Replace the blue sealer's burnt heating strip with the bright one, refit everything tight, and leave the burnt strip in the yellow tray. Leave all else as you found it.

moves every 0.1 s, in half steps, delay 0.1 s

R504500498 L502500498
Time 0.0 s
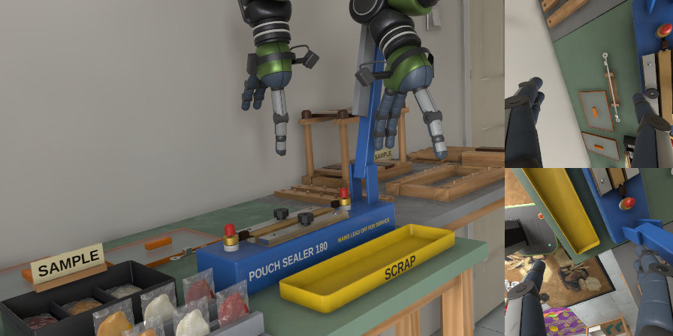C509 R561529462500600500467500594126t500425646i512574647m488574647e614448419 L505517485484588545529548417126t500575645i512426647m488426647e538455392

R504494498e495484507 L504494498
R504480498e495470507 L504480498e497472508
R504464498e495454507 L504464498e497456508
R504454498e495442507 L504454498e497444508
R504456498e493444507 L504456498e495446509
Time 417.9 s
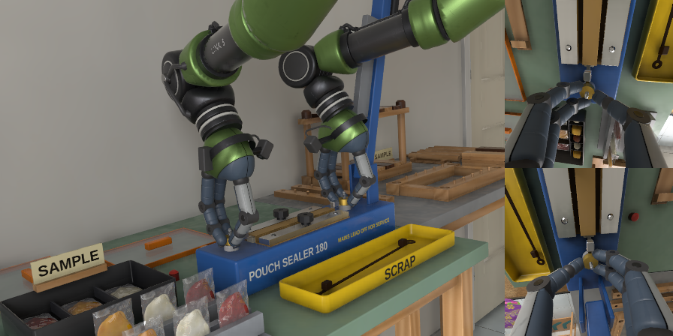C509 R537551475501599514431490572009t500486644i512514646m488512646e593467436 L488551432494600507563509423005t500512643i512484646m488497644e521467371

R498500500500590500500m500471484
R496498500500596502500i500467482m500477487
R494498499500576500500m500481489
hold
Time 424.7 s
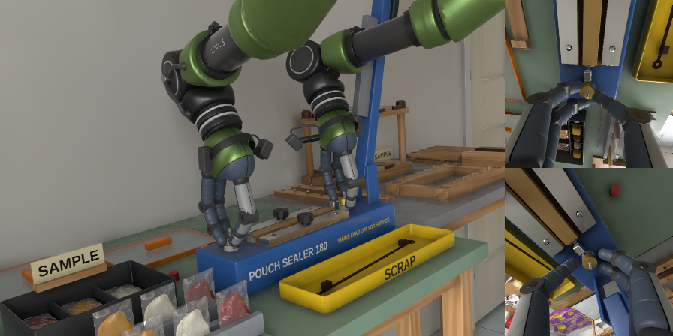C509 R536551475508599512477490597029t500477645i512522647m488522646e594467437 L488551432493600507563509423005t500513644i512484646m488497644e521467371

R506502499500418500500
R504500500500438500500
hold
hold
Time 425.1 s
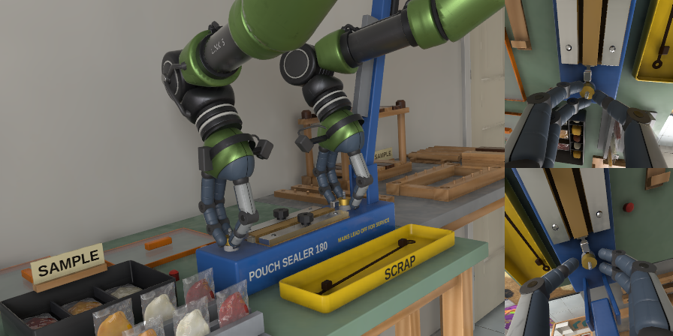C509 R536551475503599514442490581029t500477645i512522647m488522646e593466436 L488551432493600507563509423005t500513644i512484646m488497644e521467371

hold
R504502501500498500500
hold
hold
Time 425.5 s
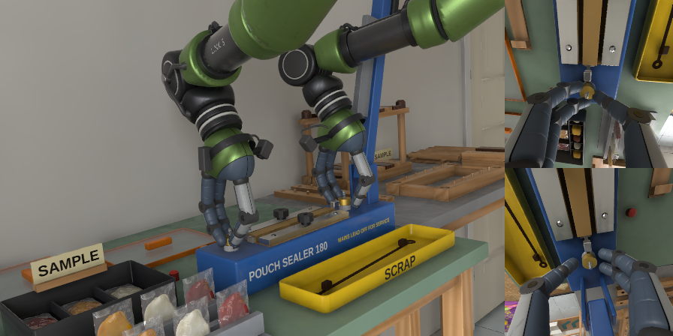C509 R536551475502599514437490577029t500477645i512522647m488522646e593467436 L488551432493600507563509423005t500513644i512484646m488497644e521467371

R502502500
Rt500503500i500496500m500497500
Rt500504500i500495500m500496500
R502502500i500495500
Rt500504500i500495500m500496500
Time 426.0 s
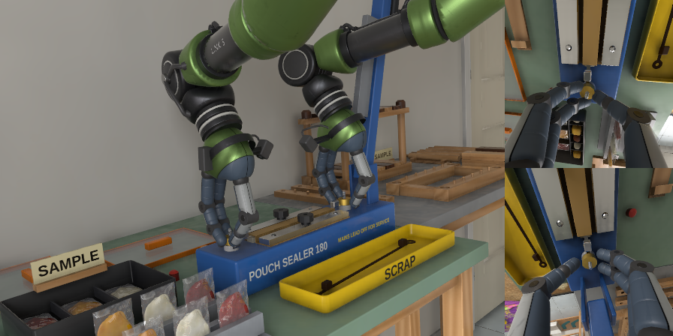C509 R536551475502599514437490577023t500479645i512519647m488520646e593466436 L488551432493600507563509423005t500513644i512484646m488497644e521467371

Rt500504500i500495500m500496500
Rt500504500i500495500m500496500
Rt500499500i500495500m500496500
Ri500500499m500496500
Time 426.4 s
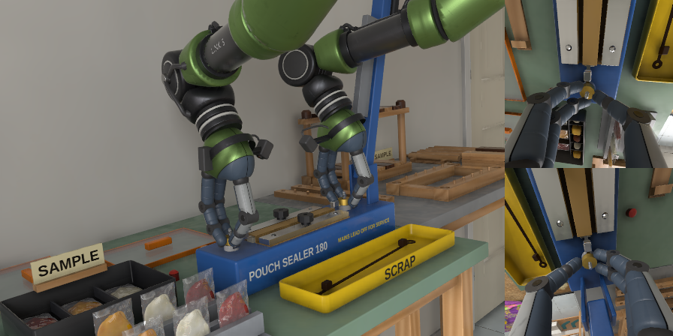C509 R536551475502599514437490577016t500482645i512515647m488516646e593466436 L488551432493600507563509423005t500513644i512484646m488497644e521467371

Ri500500499m500496500
Rt500501500i500498499m500501500
Rt500515494i500486495m500490495
Rt500527487i500477490m500480491
R502502500500504500500t500524488i500479491m500482492
R502500500500528500500t500525487i500477489m500480491
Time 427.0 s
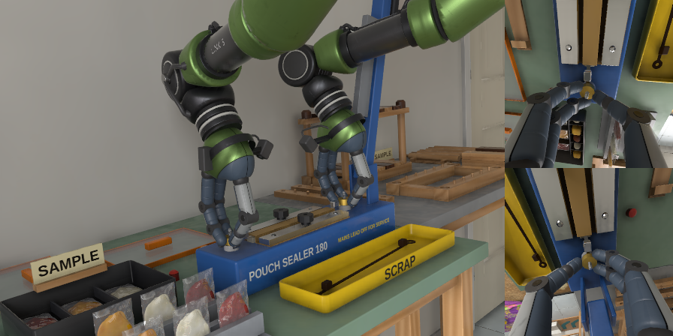C509 R536551475502599514437490577012t500484644i512513646m488513646e593466436 L488551432493600507563509423005t500513644i512484646m488497644e521467371

R500500500500554500500t500526486i500475488m500479490
R500500500500576500500t500530483i500472486m500476488
R498500500500582502500t500525487i500476488m500482491
R500500500500564502500t500524487i500477489m500483492
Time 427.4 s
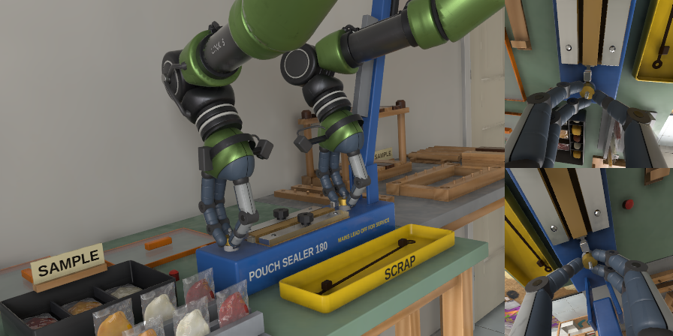C509 R536551475505599514454490588009t500485644i512512646m488510645e593466437 L488551432493600507563509423005t500513644i512484646m488497644e521467371

Rt500526486i500478489m500481490
R504500501498516500500t500529483i500476487m500476487
Rt500532481i500473485m500473485
Rt500533480i500472484m500471484
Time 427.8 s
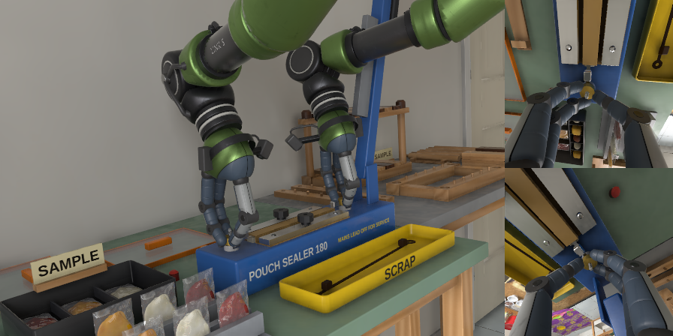C509 R536551475508599512479490597009t500486643i512510646m488512646e594467437 L488551432494600507563509423005t500513644i512484646m488497644e521467371

hold
Rt500526486i500478489m500478489
Rt500509496i500492497m500492497
Rt500499500i500501500m500501500
Rt500498500i500502500m500502500
Rt500497500i500504500m500503500
R504502500t500497500i500504500m500504500
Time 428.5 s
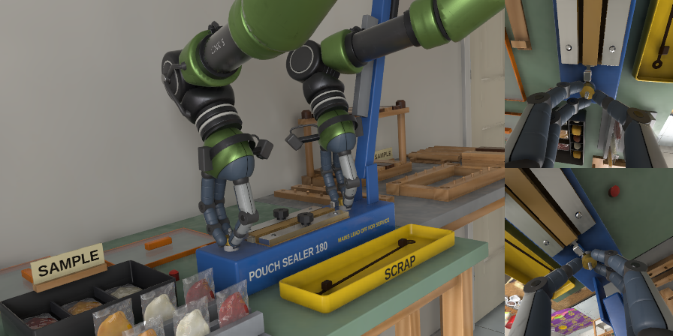C509 R536551475508599511480491598014t500483644i512512646m488514646e594467437 L488551432494600507563509423005t500513644i512484646m488497644e521467371

Rt500494501i500509500m500507500
Rt500494501i500510500
Rt500497501i500507500
Rt500499501i500503500
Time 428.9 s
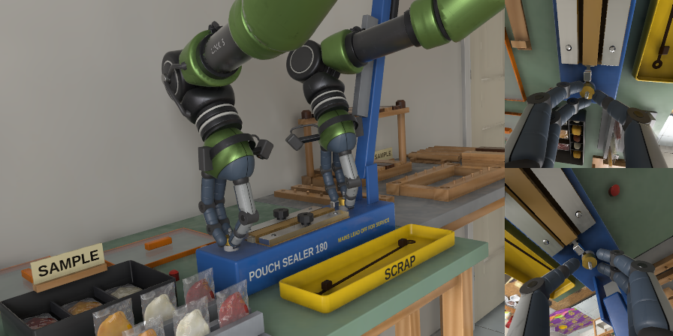C509 R536551475508599511480491598026t500477644i512521646m488520646e594467438 L488551432493600507563509423005t500513644i512484646m488497644e521467371

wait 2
R502502500500494500500
R504502500500468500500
R504502501500438500500
R504502501500412500500
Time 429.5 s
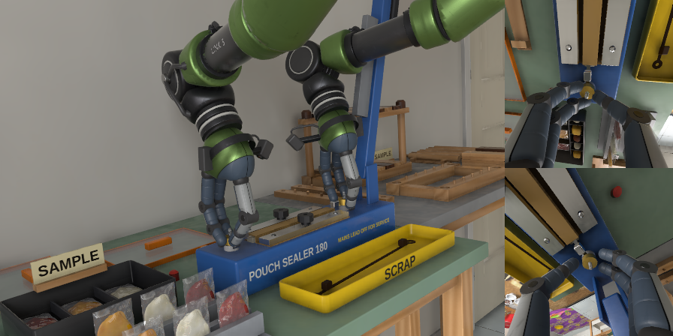C509 R536551475507599512473490596028t500477645i512523646m488521646e594466437 L488551432493600507563509423005t500513644i512484646m488497644e521467371

R504500500500404500500
R504500500500426500500
R504500500500456500500
hold
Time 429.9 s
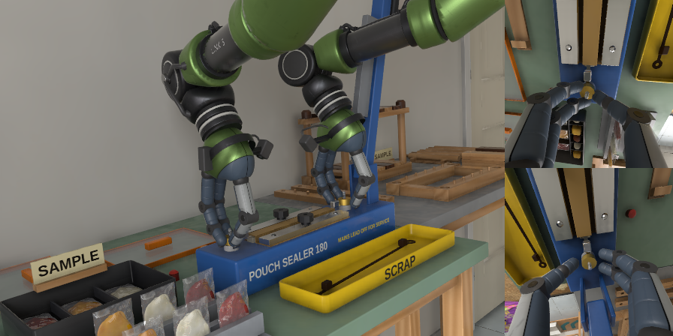C509 R536551475501599514434490574028t500477645i512523646m488521646e593466436 L488551432493600507563509423005t500513644i512484646m488497644e521467371

R504502500
hold
hold
Rt500504500i500497500m500497500
Ri500496500m500496500
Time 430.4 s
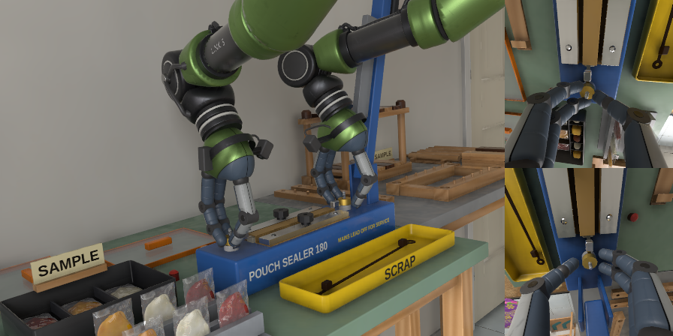C509 R536551475501599514430490571028t500477645i512522646m488521646e593467436 L488551432493600507563509423005t500513644i512484646m488497644e521467371

Rt500504500
Rt500504500i500496500m500496500
Rt500504500i500496500m500496500
Rt500504500i500496500m500496500
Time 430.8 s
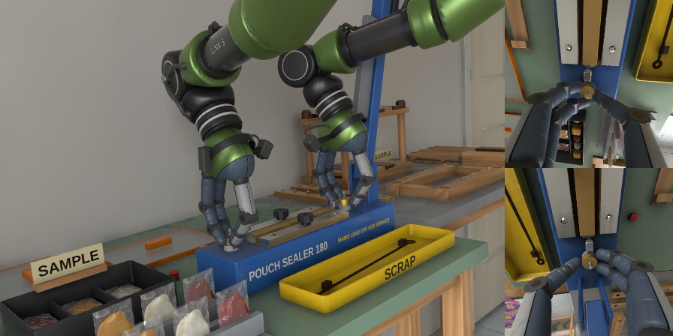C509 R536551475501599514430490571019t500482645i512518646m488517646e593467436 L488551432493600507563509423005t500513644i512484646m488497644e521467371

Rt500499500i500496500m500496500
Rt500499500i500496500m500496500
Rt500507498i500496499m500496499
Rt500524489i500485493m500485493
Rt500535479i500475487m500475487
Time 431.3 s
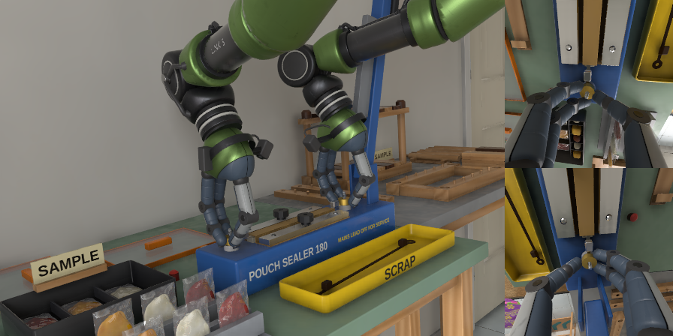C509 R536551475501599514430490571014t500483645i512515646m488514646e593467436 L488551432493600507563509423005t500513644i512484646m488497644e521467371

Rt500537475i500472484m500471484
R500500502500506500500t500535476i500472485
R500500502500532500500t500534478m500471484
R498500502500564500500
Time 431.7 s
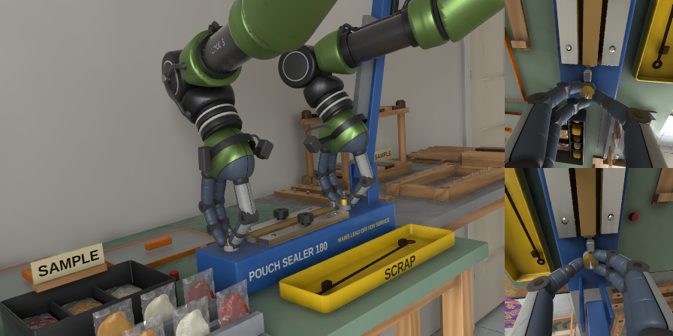C509 R537551475501599514430491571009t500487643i512513645m488513646e593467436 L488551432493600507563509423005t500513644i512484646m488497645e521467371

R498500502500590502500
R498500502500598500500
R498500502500576500500
R496498500500548500500i500469484m500479488
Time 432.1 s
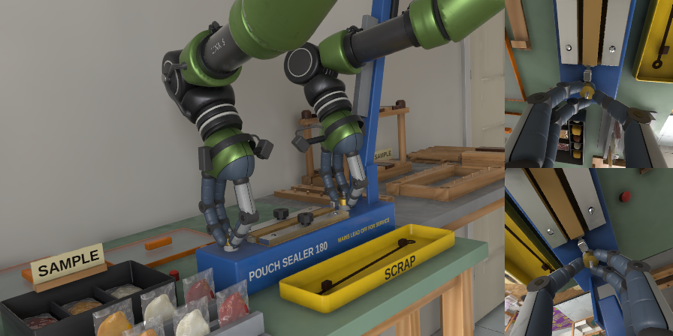C509 R537551475507599513466490594008t500487644i512515646m488508644e594467437 L488551432493600507563509423005t500512643i512484646m488497645e521467371

hold
R498500502500510502500i500470484m500476487
hold
hold
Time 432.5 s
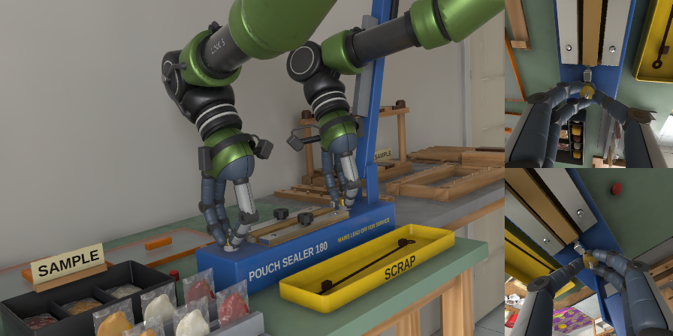C509 R537551475509599511480491597008t500487643i512514646m488510645e594467437 L488551432493600507563509423005t500513644i512484646m488497645e521467371

Rt500526485i500477489m500481490
Rt500510496i500492497m500493497
Rt500499500i500501500m500501500
Rt500498500i500502500m500502500
R500500502t500497500i500503500m500503500
Rt500497500i500504500m500504500
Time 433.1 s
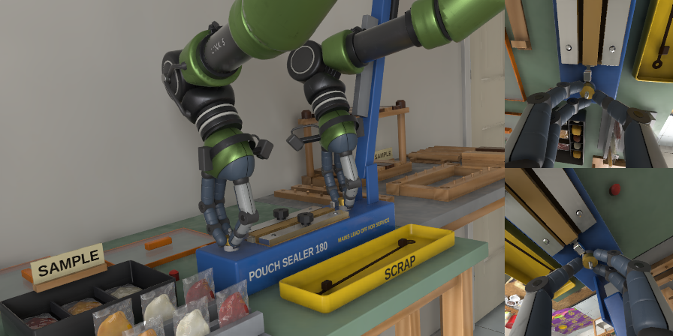C509 R536551475508599511480490598013t500484644i512516646m488513646e594467437 L488551432493600507563509423005t500513644i512484646m488497645e521467371

Rt500494500i500506500m500508500
Rt500493501m500509501
Rt500496501i500503501m500506501
hold
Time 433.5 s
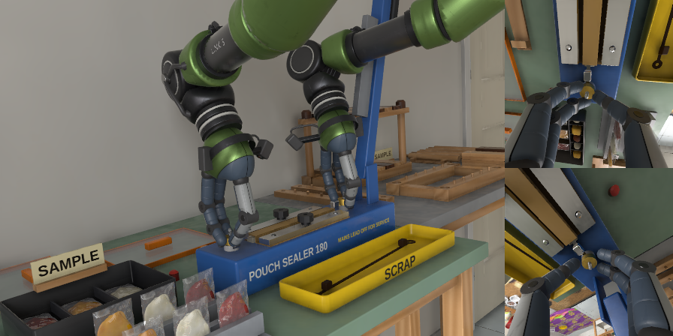C509 R536551475508599512480490598026t500478645i512521646m488520646e594467437 L488551432493600507563509423005t500513644i512484646m488497645e521467371

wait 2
R502502500500496500500
R502502500500472500500
R504502500500446500500
R504502500500424500500
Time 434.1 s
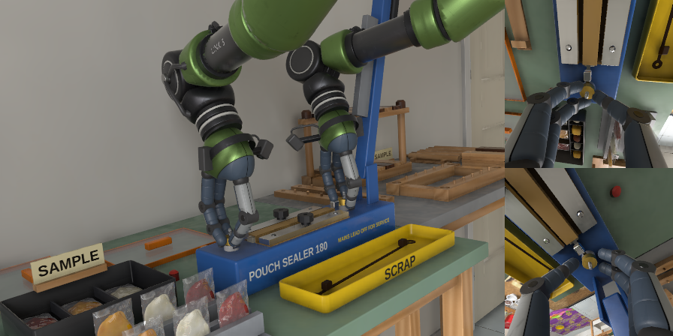C509 R536551475508599512474490596028t500477645i512522647m488522646e594467437 L488551432493600507563509423005t500513644i512484646m488497645e521467371

R506502499500418500500
R504500500500438500500
hold
hold
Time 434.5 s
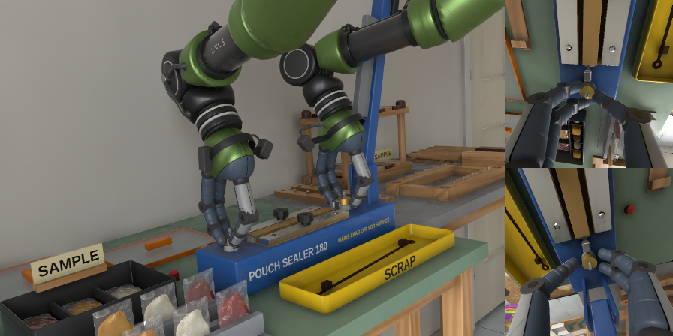C509 R536551475502599514440490579028t500477645i512522647m488522646e593466436 L488551432493600507563509423005t500513644i512484646m488497645e521467371

R504502501500494500500
hold
hold
R502502500
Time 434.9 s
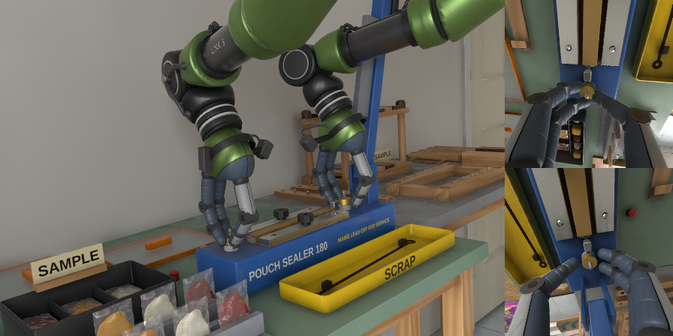C509 R536551475502599514436490577028t500477645i512522647m488522646e593467436 L488551432493600507563509423005t500513644i512484646m488497645e521467371

Rt500503500i500495500m500496500
Rt500504500m500495500
Ri500494500
Rt500504501i500494500m500495500
Rt500504501i500494500m500495500
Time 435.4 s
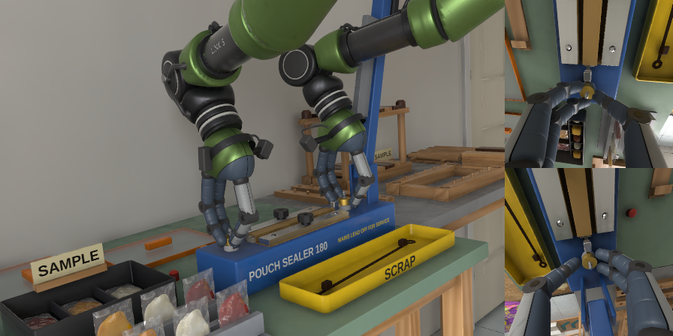C509 R536551475502599514436490577020t500480645i512517647m488518647e593466436 L488551432493600507563509423005t500513644i512484646m488497645e521467371

Rt500504500i500494500m500495500
Rt500500499i500499500m500495500
Rt500502499i500498499m500499500
Rt500517493i500486494m500489495
Rt500531484i500475488m500478489
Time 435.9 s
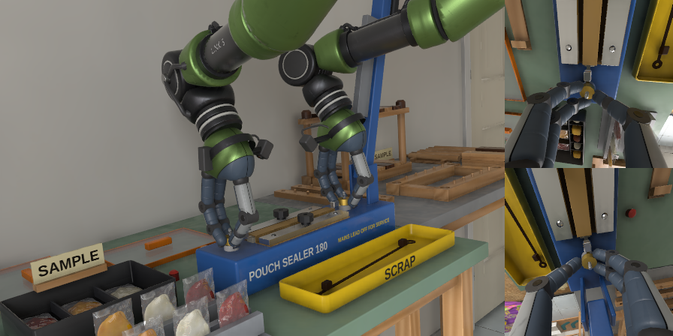C509 R536551475502599514436490577015t500482646i512514648m488513647e593466436 L488551432493600507563509423005t500513644i512484646m488497645e521467371

R504502500500506500500t500539475i500467482m500470483
R502502500500528500500
R500500502500554500500t500536476i500469482
R500500502500576500500t500535477m500470483
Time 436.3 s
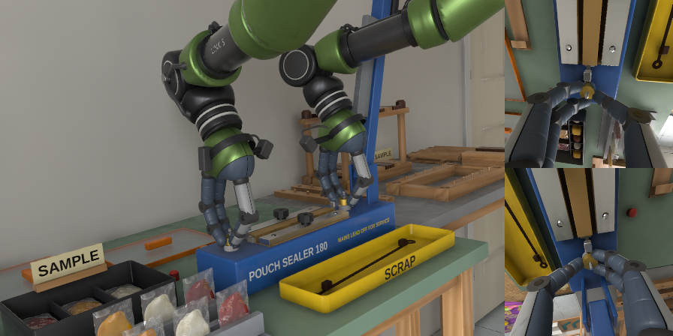C509 R536551475502599514439490578009t500486644i512512647m488512646e593467436 L488551432493600507563509423005t500513644i512484646m488497645e521467371

R500500502500584500500
R502500504500566500500i500471484m500468482
hold
Ri500474485m500466481
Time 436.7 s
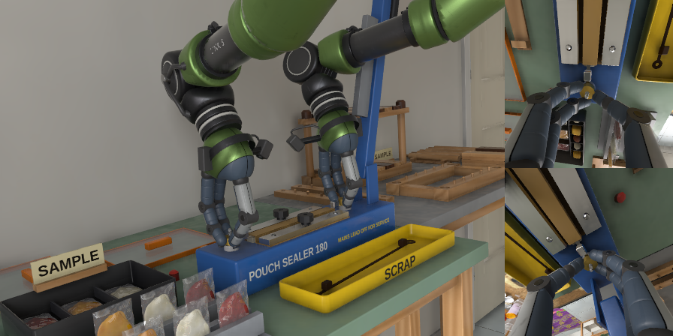C509 R536551475507599512472490596008t500487644i512509646m488514647e594467437 L488551432494600507563509423005t500513644i512484646m488497645e521467371

hold
hold
hold
Rt500527485i500480490m500473487 Lt500477489i500532481m500504498
Rt500510496i500493497m500490497 Lt500492497i500512495m500502499
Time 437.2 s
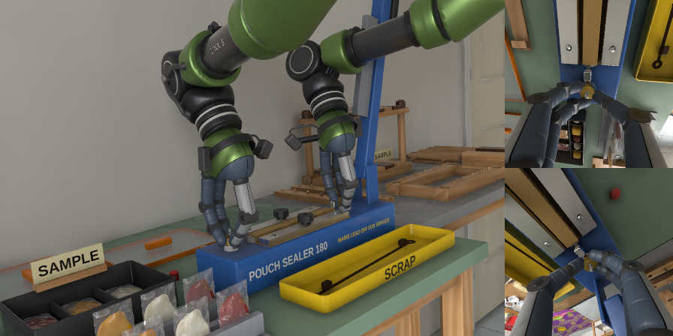C509 R535551475507599511479490597008t500486644i512509646m488514647e594467437 L488551432494600507562509422005t500513644i512484646m488497644e521467371

Rt500499500i500501500m500501500 Lt500501500i500499500m500499500
Rt500498500i500502500m500502500 Lt500502500i500498500m500498500
Rt500498500i500503500m500503500 Lt500503500i500497500m500496500
Rt500497499i500503499m500504499 Lt500503500i500497500m500495501
Lt500506501i500496500m500484502
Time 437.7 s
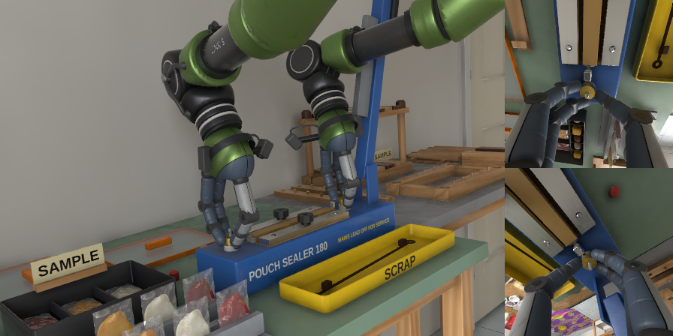C509 R536551475508599512480490597015t500483644i512513647m488517647e594467437 L488551432494600507562509422011t500516644i512481646m488496644e521467371

Rm500503500 Li500498500m500481502
R504502500i500501499 Lt500503501i500501500m500480502
Rt500502500i500501500 Lm500487501
Lm500498500
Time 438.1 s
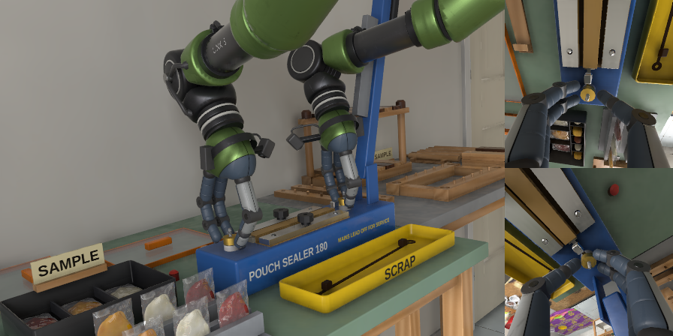C509 R537551476508599511480490597020t500481643i512515645m488520647e594467437 L489551433494600507562510422026t500521645i512479646m488477646e522467371

Lm500504500
R500498498t500502500 L500498498
R500484498 L502480498511500509500
R500468500500502500500i500499500 L502460498518496516500
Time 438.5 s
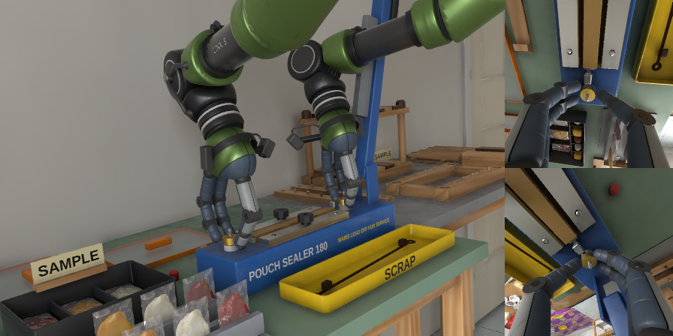C509 R536551475508599512480490597018t500482644i512516646m488520647e594467437 L489551433494600508562510422025t500521645i512480646m488479646e522467371

R492450501500510500500 L496448500520478516500
R482442500500522500500 L487450506517456510500
R460450503500542502500t500498501i500504501 L475466511510432499500
R442466505500560502500t500497502i500505501 L468484516503414490500
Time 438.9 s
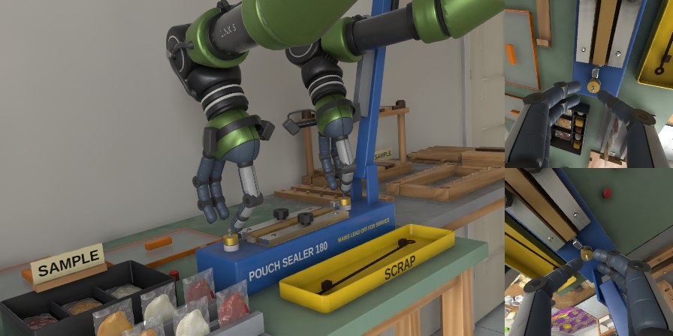C509 R535543475509599511486490599017t500483644i512515646m488520647e595467437 L487543434485598516570522432024t500521645i512480646m488480646e526469363

R431480509499574504500 L462496519498404484500
R431490510499580504500t500497501 L462502521494400483500
R439494513499582504500 L462504521492400483500
R451500514500582504500 L464502519492400485500
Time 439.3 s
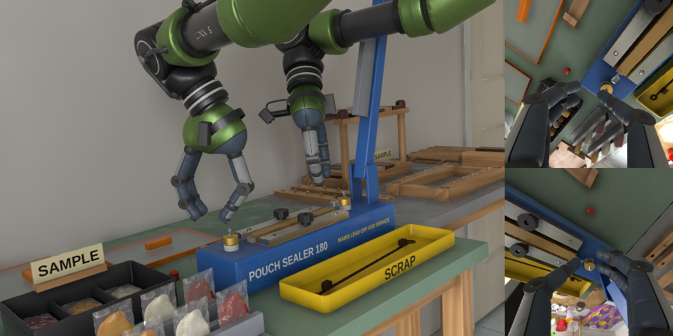C509 R525540477511599507524490597023t500480646i512519647m488520647e591466439 L482542436486599507596515475024t500521645i512480646m488480646e522468366

R462506517501582506500 L464502519495398489500
R468510520501582506500 L464502519497398492500
R470512522503582506500 L464504519498398496500
R470514522502582504500 L464504519500398498500
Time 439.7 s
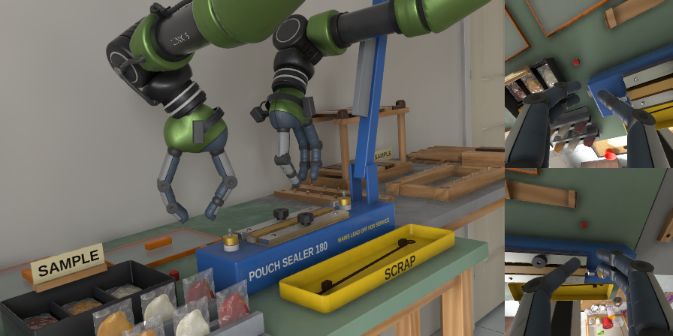C509 R518541479511599503563491577024t500479646i512519647m488520647e590465440 L476542439491600498596509527024t500521645i512480646m488480646e517467370

R471514524502582504500 L464504519502398498500
R472516522502580504500 L464506519502398500500
R474532521504574503500 L464508519502400500500
R478552517504564503500 L464516517502404500500
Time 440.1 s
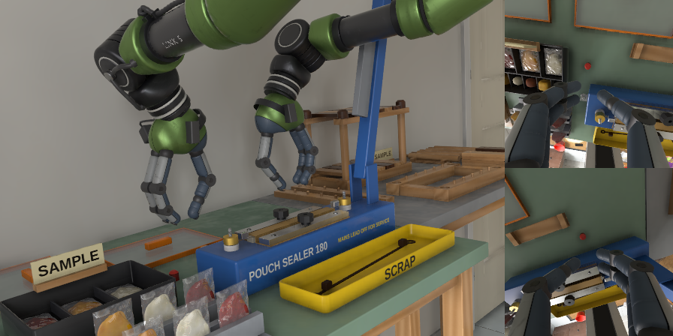C509 R513543483510599499590491543024t500479645i512519647m488520647e591465441 L470543442495600494568508573024t500521645i512480646m488480646e516467369

R485574512502544504500 L471550514502424500500
R493584507502526502500 L483584508502448502500
R498582502 L493600505
R500570500 L498592500
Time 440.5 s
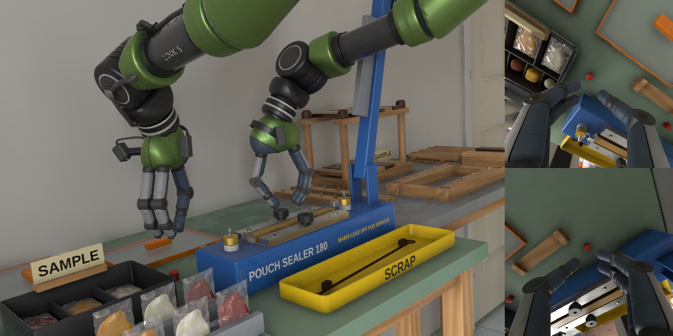C509 R511553485509600498598492520024t500479646i512519647m488520647e588464442 L466551444498600492534508594024t500521645i512480646m488480646e515466370

R502548498 L500562500
hold
hold
L502504498500500500500
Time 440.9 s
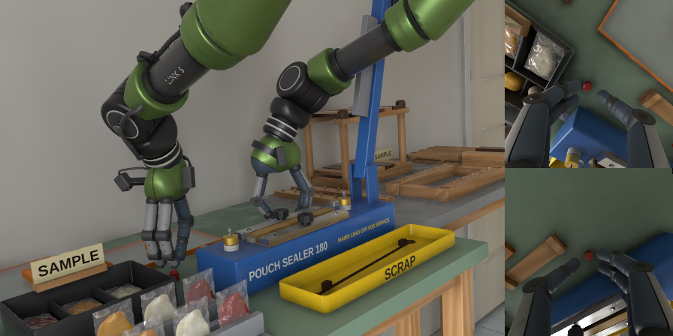C509 R511561485509600498598492519024t500479646i512519647m488520647e584461445 L465560445497600493531508595024t500521645i512480646m488480646e512465373

hold
hold
hold
hold
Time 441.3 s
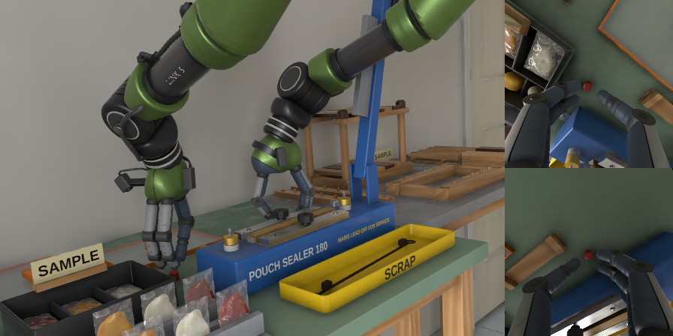C509 R511561485509600498598492519024t500479645i512519647m488520647e584461445 L465561445497600493531508595024t500521645i512480646m488480646e512464374

hold
hold
R500500498
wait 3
R502518498 L500518498
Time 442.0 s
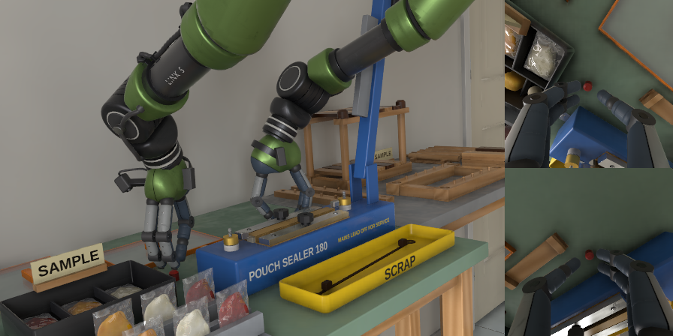C509 R511560485509600498598492520024t500479645i512519647m488520647e584461445 L465561444497600492531508595024t500521645i512480646m488480646e512464374

R502534498 L498532498
R502540498 L498538498
R502536498 L498532500
R500522500 L500522500
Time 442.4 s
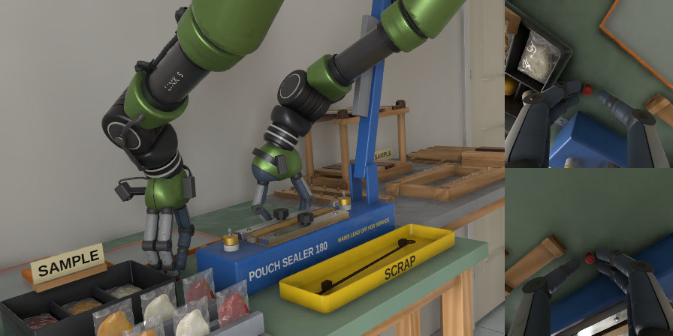C509 R511565485509600498598492520024t500479645i512519647m488520647e581460447 L465565444498600492531508595024t500521645i512480646m488480646e510463376

hold
hold
hold
Rt500498501 Lt500502501
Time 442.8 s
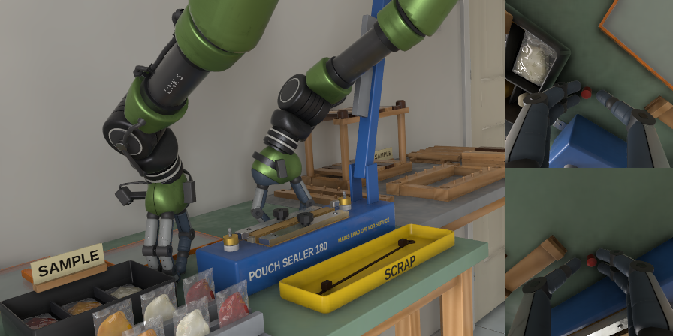C509 R510566485508600498598492520023t500480645i512519647m488520647e579458448 L465566445497600493531507595023t500520645i512480646m488480646e508462377

hold
Rt500502501i500496500m500495500 Lt500498501i500504500m500503500
Rt500503501i500495500m500494500 Lt500497501m500504500
Rt500504501i500495500 Li500504500m500504500
Rt500505500i500495500m500494500 Lt500496500i500504500m500504500
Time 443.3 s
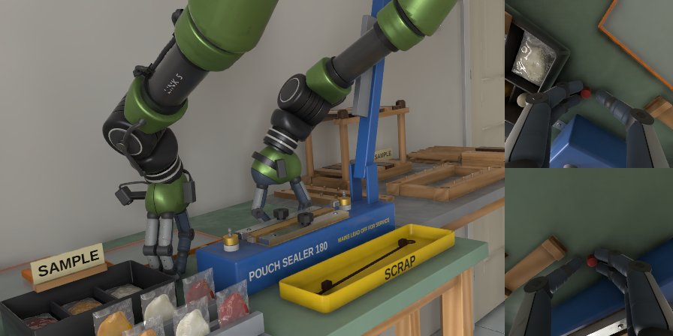C509 R510566485508600498598493520017t500482645i512516647m488516647e579458448 L465566445498600493531507595019t500519645i512483646m488482646e508462378

Rt500505500i500495500m500494500 Lt500495500i500504500m500504500
Rt500505500i500495500m500494500 Li500504500m500504500
Rt500505500i500494499m500494499 Lt500496500i500505500m500504500
Rt500499500i500494499m500494499 Lt500496500i500505500m500504500
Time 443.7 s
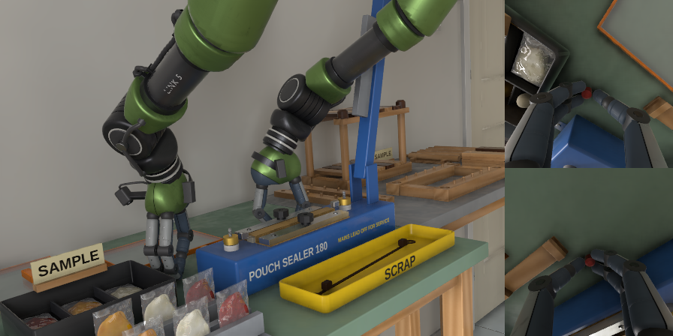C509 R510566485508600498598493520008t500486645i512511647m488510647e579458448 L465566445498600493531507595010t500514645i512487646m488486646e508462378

Rt500502499i500498499m500498499 Lt500496500i500505500m500504500
Rt500505498i500497498m500496498 Lt500501500i500501500m500505500
Rm500498498 Lt500498499i500502499m500502499
Ri500498499 Lt500496498i500503498m500503498
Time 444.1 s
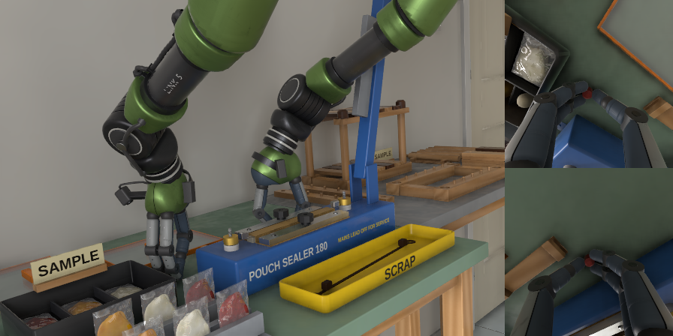C509 R510566485508600499598492520006t500486645i512510646m488508647e579458448 L465566445497600493531507595007t500513645i512490647m488489647e508462378

R506504497 L503504496m500502498
R504484498 L503486496t500495499i500503499
R504458498 L501462496
R502418498 L502428498
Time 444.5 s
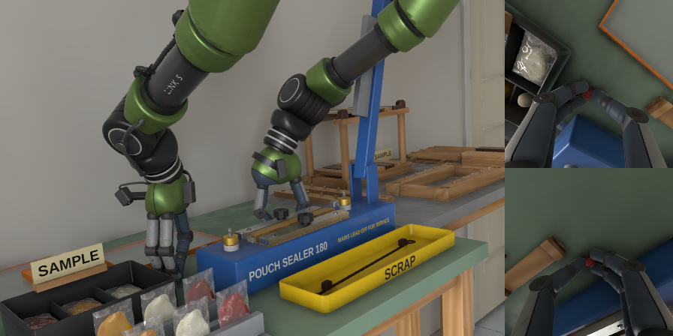C509 R511565485509600498598492520005t500487645i512510646m488509646e580459448 L465565444498600493531508595006t500512645i512491646m488489646e509462377

R504390498500496500500 L504400498500502500500
R511378493500482500500 L509384495500510500500
R519384488500462500500 L517380492500522500500
R526416481500438500500 L531410486498546500500
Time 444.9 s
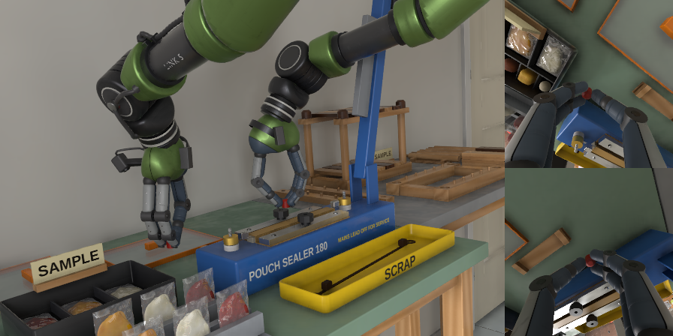C509 R511549484508600499597492524005t500487645i512510646m488509646e588464441 L466550444497600493534507594006t500512645i512490647m488489646e514466370

R531450476500418500500i500496499m500496499 L542444479498568500500
R535476472500404498500 L551476476498586500500
R537488469500398498500 L557490473500592498500
R541492469500396498500 L559494473500596498500
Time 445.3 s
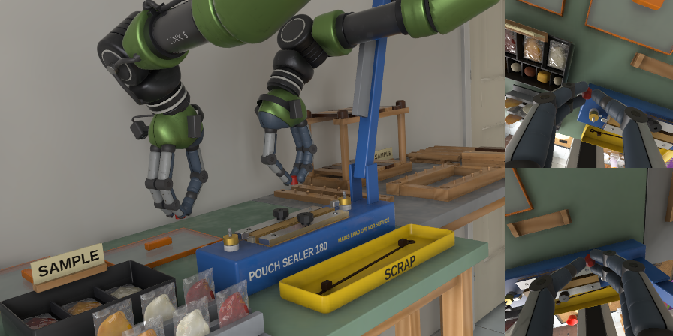C509 R515541482508600502583492556005t500487645i512510647m488509646e592466439 L470541442495600493559508581006t500512645i512490647m488489646e518468367

R543494469498396500500 L561494470500596498500
R555496473498396500500 L561496470500596498500
R566498478498396500500 L561496470500594498500
R578500482502398500500 L557496473500590498500
